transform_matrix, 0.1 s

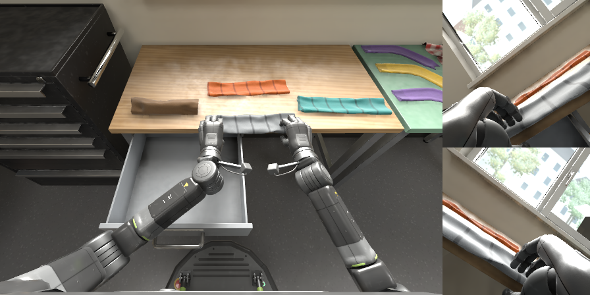R 532 -219 778, 69 5 -72, 72 0 69, 32, tips 16 24 124, 21 70 125, 4 72 126, -12 70 122, -27 89 109. L 533 9 779, 69 -5 -72, -72 0 -69, 31, tips 15 -23 125, 21 -69 125, 4 -70 126, -13 -70 122, -27 -72 109. Base. Head 0 52. Camera 105 -1 1322, 55 0 -83, 0 -100 0
right matrix: -0.036 0.720 0.693 0.532 0.998 -0.003 0.055 -0.219 0.041 0.694 -0.718 0.778; gripper: 0.032; thumb: 0.016 0.024 0.124; index: 0.021 0.070 0.125; middle: 0.004 0.072 0.126; ring: -0.012 0.070 0.122; little: -0.027 0.089 0.109
left matrix: -0.032 -0.721 0.692 0.533 -0.999 -0.001 -0.047 0.009 0.035 -0.693 -0.720 0.779; gripper: 0.031; thumb: 0.015 -0.023 0.125; index: 0.021 -0.069 0.125; middle: 0.004 -0.070 0.126; ring: -0.013 -0.070 0.122; little: -0.027 -0.072 0.109
base: 0.000 0.000 0.000
head: 0.000 0.907

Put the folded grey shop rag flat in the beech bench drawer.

right matrix: -0.036 0.713 0.700 0.534 0.999 -0.003 0.055 -0.218 0.041 0.701 -0.712 0.779; gripper: 0.023; thumb: 0.015 0.027 0.124; index: 0.021 0.066 0.125; middle: 0.004 0.066 0.126; ring: -0.012 0.066 0.122; little: -0.027 0.086 0.109
left matrix: -0.034 -0.711 0.703 0.535 -0.999 0.000 -0.048 0.009 0.035 -0.703 -0.710 0.781; gripper: 0.024; thumb: 0.015 -0.028 0.124; index: 0.021 -0.067 0.125; middle: 0.004 -0.067 0.126; ring: -0.013 -0.064 0.122; little: -0.027 -0.066 0.109
head: -0.002 0.906
